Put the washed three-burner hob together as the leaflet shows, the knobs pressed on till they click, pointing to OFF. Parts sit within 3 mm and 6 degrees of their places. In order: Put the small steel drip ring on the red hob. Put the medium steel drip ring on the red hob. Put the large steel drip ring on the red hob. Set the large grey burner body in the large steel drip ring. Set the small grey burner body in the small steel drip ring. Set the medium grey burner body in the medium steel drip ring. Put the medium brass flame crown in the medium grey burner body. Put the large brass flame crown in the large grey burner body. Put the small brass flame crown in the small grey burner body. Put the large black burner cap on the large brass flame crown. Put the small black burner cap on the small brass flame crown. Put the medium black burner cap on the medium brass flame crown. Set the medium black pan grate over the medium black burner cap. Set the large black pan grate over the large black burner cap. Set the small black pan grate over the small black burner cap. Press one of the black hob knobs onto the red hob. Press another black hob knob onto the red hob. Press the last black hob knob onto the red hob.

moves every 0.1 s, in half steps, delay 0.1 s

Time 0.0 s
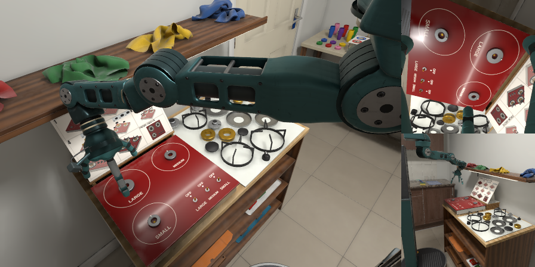C542 R430634360500600500445500584148t500416653i573542653m427542653e479556352

hold
Rt500498499i502501499m498501499
Rt500491495i508505495m492505495
Rt500483489i515509490m485509490
Rt500480486i519511487m481511487
Rt500483487i515509488m485509488
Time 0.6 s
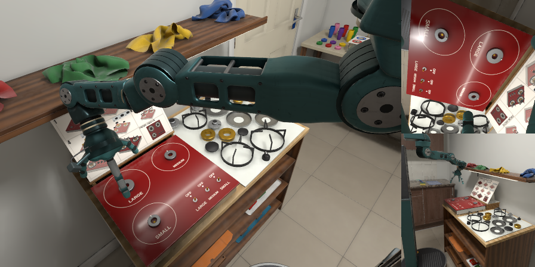C542 R430634360500600500445500584148t500400643i586549645m414549645e479556352

Rt500491492
hold
Ri502501499m498501499
Rt500503502i499500500m501500500
R500508503502502501500t500509507i494496504m506496504
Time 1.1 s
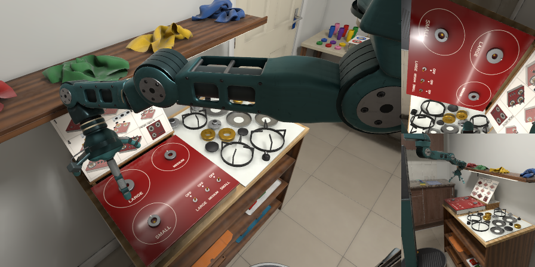C542 R430634360500600500445500584148t500392635i594554638m406554638e479556352

R501522506503506500500t500513510i489494508m511494508
R501540511506512499500t500511509i489494508m511494508
R503558515508516499500t500509507i491495507m509495507
R505562519510518500500t500508506i490494507m510494507e523580500
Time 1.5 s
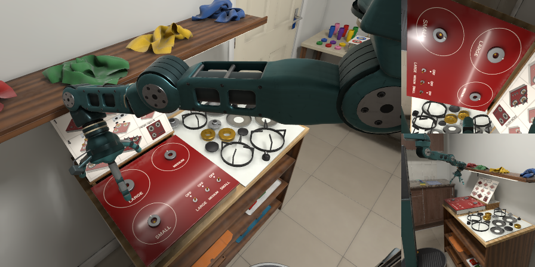C542 R430639361500600503450498587148t500404645i584548645m416548645e480564352

R512556520507518501500t500509506i489494507m511494507e527590498
R515548520507518501500t500509505i489494505m511494505e527574501
R515544520506516502500t500509503i490494503m510494503e522550502
R523550523506520502500t500508501i494497501m506497501e526554505
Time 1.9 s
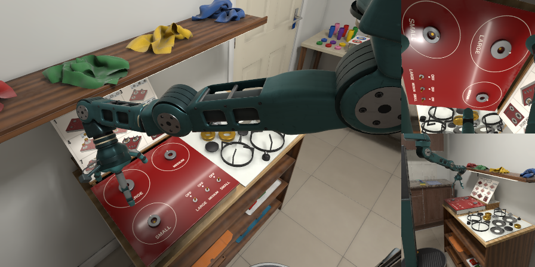C542 R433652366501600509463492593147t500416653i570541653m430541653e485579352

R537562534506528502500t500506500i496498500m504498500e544578509
R550570547506534502500t500502500i499500500m501500500
R561564555506536502500t500505502i485492502m515492502
R569552562503536502500t500498500i499500500m501500500
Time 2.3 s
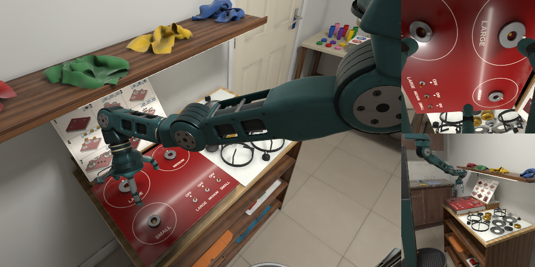C542 R442665375502599513484488598135t500422653i565537653m435537653e496594354

R575542564501538506500t500504501i495497501m505497501
R578534566499538507500t500500498i506504498m494504498
R582528567499536504500t500501499
R585522567499536504500
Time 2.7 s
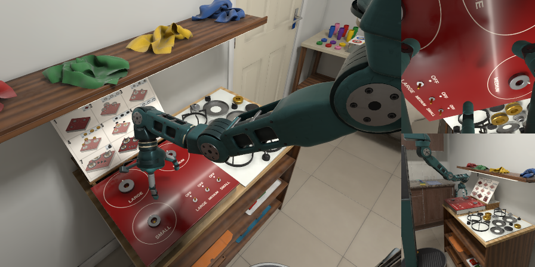C542 R456672386502599512508488599131t500424653i563536653m437536653e511607358

R586518565499538504500
R587512564499538504500
R590508563500536503500
R591504562500536503500
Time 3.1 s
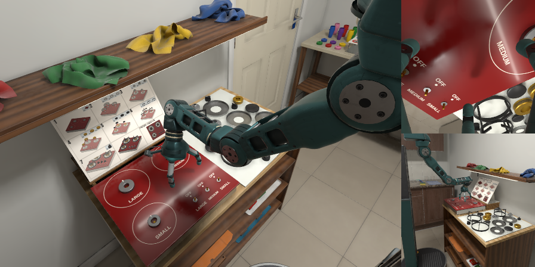C542 R476675402502599510538490592135t500423653i566538652m434538652e524614361

R591502559499536502500
R591498559499536502500
R591496559500536500500
R594492559502536501500
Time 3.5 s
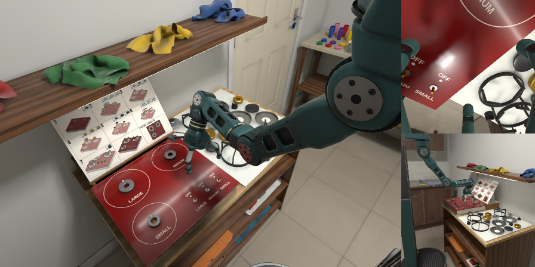C542 R495675414502600509560491579135t500423653i566538652m434538652e535616364

R595492554500534500500
R597492551500534500500
R597490551500532500500
R597490548497530500500
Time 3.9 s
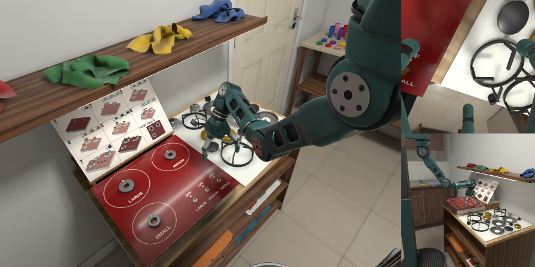C542 R513673424503600508576492565135t500423653i566538652m434538652e545616368

R598488547497530500500
R598486547497528500500
R599486545497526500500
R600486541496524499500
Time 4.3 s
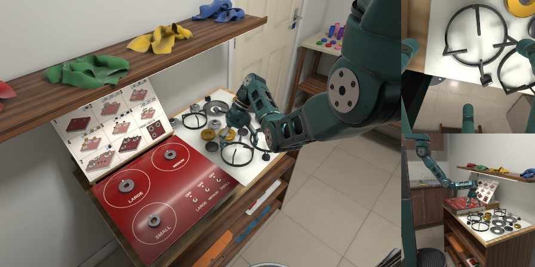C542 R536670434504600505589494546135t500423653i566538652m434538652e554613374

R603484537497522500500
R602482535496520502500
R603482530498520503500
R600482525498518503500
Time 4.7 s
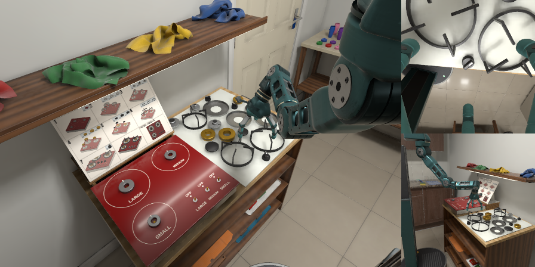C542 R557667441503600501595497532135t500423653i566538652m434538652e565607381

R590484518498514503500
R574484512498512503500
R557488509500508503500
R538492507502506501500
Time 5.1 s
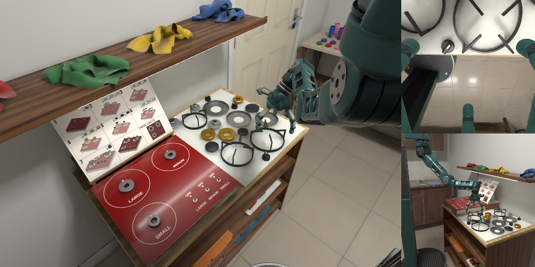C542 R572664444500600500597500524135t500423653i566538652m434538652e574601385

R518496504
hold
R498500499
hold
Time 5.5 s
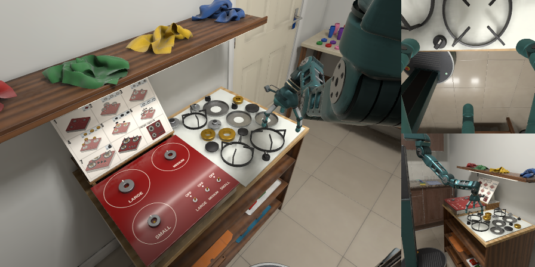C542 R575664445500600500598500522135t500423653i566538652m434538652e575600385

B500500499
B500500494
B500500486
B500500476
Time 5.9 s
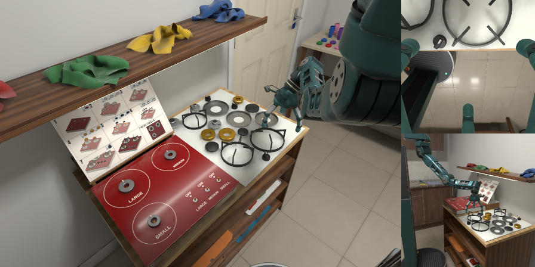C542 R577664445500600500598500520135t500423653i566538652m434538652e577600385

R503500500 B500500468
B500500460
B500500454
B500500447
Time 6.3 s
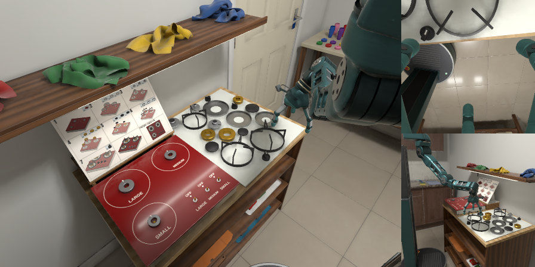C542 R590664443500600500599500512135t500423653i566538652m434538652e585600383

B500500441
R501500498 B500500434
B500500429
B500500424
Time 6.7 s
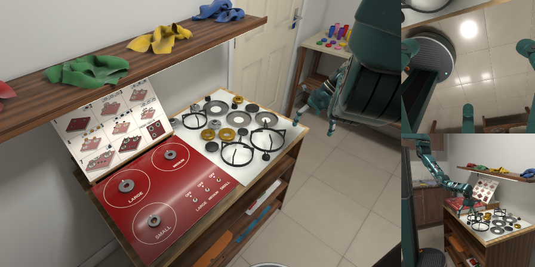C542 R618664436500600500600500491135t500423653i566538652m434538652e600600379

B500500420
B500500417
B500500415
B500500413
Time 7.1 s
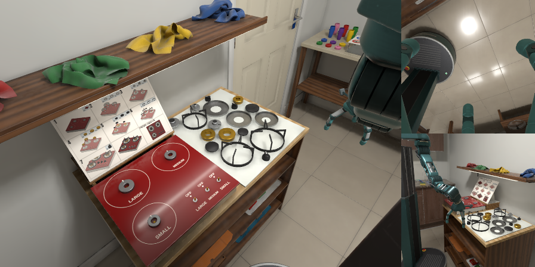C542 R644664423500600500596500471135t500423653i566538652m434538652e616600370

B500500412
R502498500 B500500412
B500500413
B500500414
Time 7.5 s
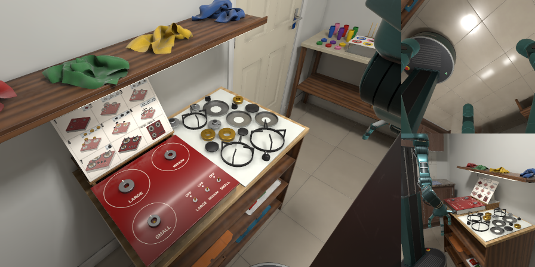C542 R674664398500600500584500446135t500423653i566538652m434538652e632600356

B500500416
R498500500 B500500419
B500500423
B500500428
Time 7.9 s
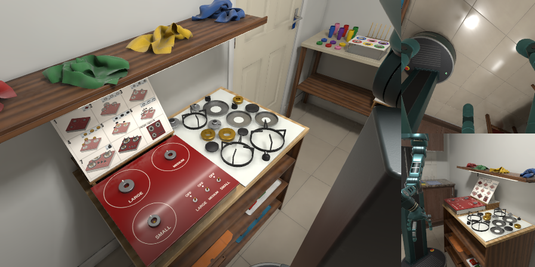C542 R691664374500600500571500429135t500423653i566538652m434538652e642600340

B500500433
B500500439
B500500446
R498500501 B500500452
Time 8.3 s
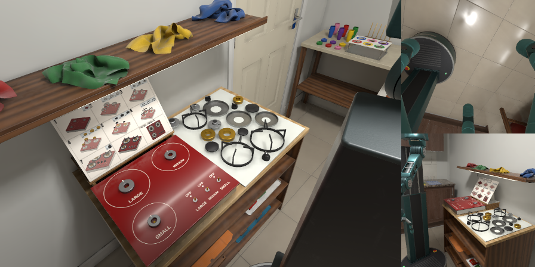C542 R703664347500600500555500416135t500423653i566538652m434538652e647600326

B500500460
B500500467
R499500503 B500500476
B500500483
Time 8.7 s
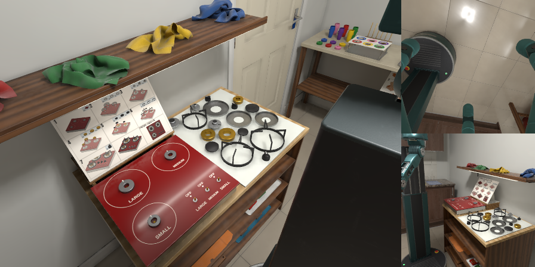C542 R706664335500600500547500412135t500423653i566538652m434538652e649600318

R500500503 B500500492
B506500498
B518500501
B534500501
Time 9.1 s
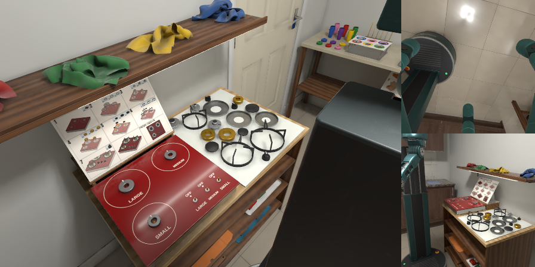C542 R708663333501600501545500411135t500423653i566538652m434538652e651600320

B547500500
B556500500
B558500500
B555500500
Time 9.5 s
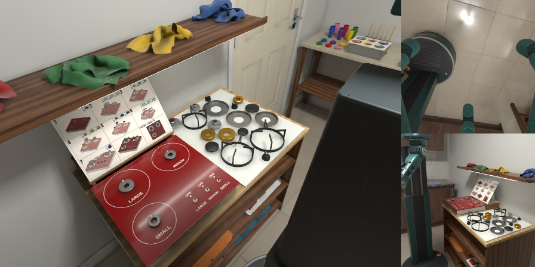C542 R721664348500600500545500411135t500423653i566538652m434538652e665600335

B545500500
B531500500
B514500500
hold
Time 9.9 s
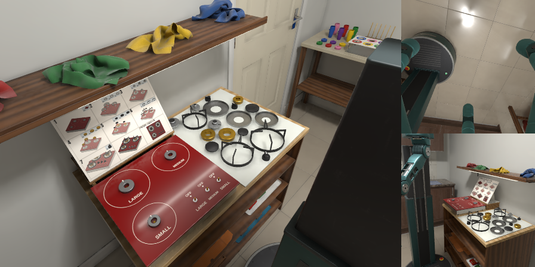C542 R733664361500600500545500411135t500423653i566538652m434538652e675600346

hold
hold
hold
hold
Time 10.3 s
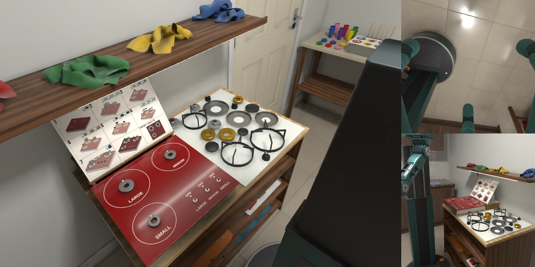C542 R732663359500600500545500411135t500423653i566538652m434538652e675600345

hold
B501500504
B502500512
B503500523
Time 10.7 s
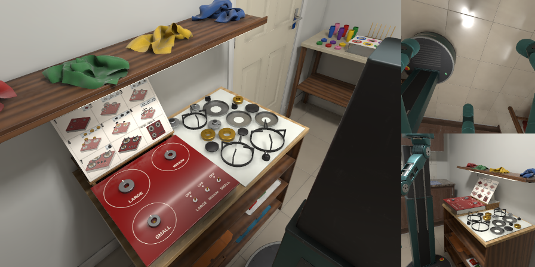C542 R733664361500600500546500411135t500423653i566538652m434538652e675600346

R500500503 B504500533
B506500542
B508500551
R499500503 B509500559
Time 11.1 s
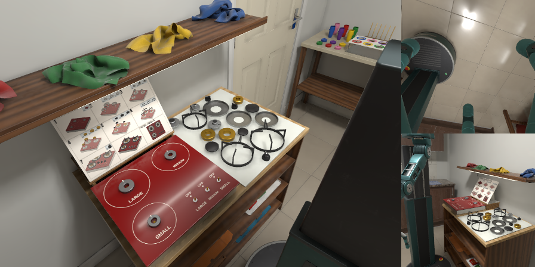C542 R730664376500600500554500416135t500423653i566538652m434538652e674600357

B510501566
B511501572
R498500501 B511501577
R499500503 B512501580
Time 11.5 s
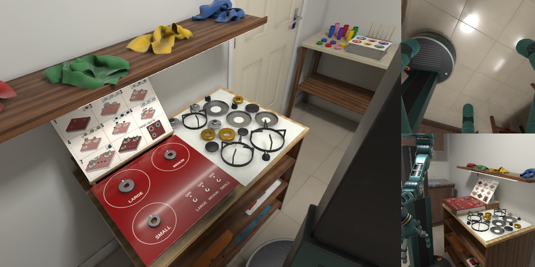C542 R720664409500600500571500430135t500423653i566538652m434538652e670600376

B512501583
B513501585
B513501586
B513501586
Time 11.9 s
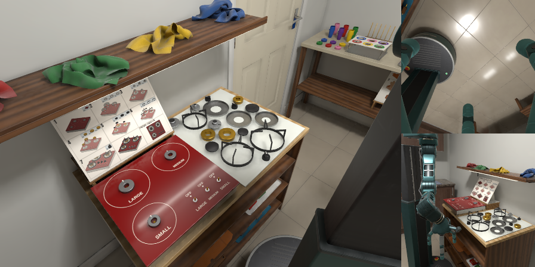C542 R704664437500600500585500447135t500423653i566538652m434538652e660600397

B512501584
B512501580
B511501575
B511501570
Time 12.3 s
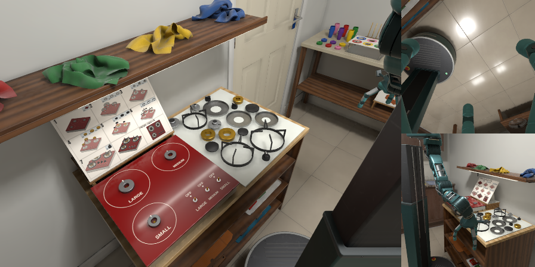C542 R675664467500600500596500471135t500423653i566538652m434538652e646600415

B510501564
B509501557
B507501548
B506501540
